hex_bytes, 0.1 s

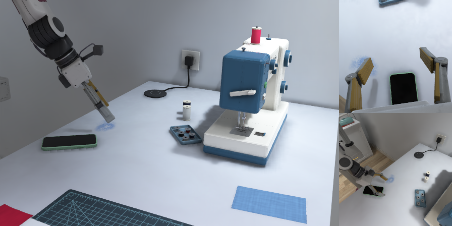R -177 397 1052, 51 84 16, 29 0 -96, 104. Camera 1254, 1 36 93, 100 -3 0

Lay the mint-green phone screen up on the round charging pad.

6EE7F779E7E77CC8323CA
